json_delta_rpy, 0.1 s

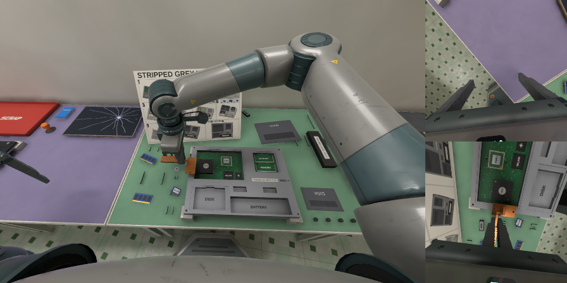R 422 124 81, 0 1 -100, -100 0 0, 7. L 253 550 125, 0 0 -100, 87 -50 0, 128. Base. Camera 129 5 557, 62 2 -78, 3 -100 0

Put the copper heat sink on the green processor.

{"right": {"position": {"x": 8.0, "y": -24.5, "z": 1.1}, "grip": 0.00}}
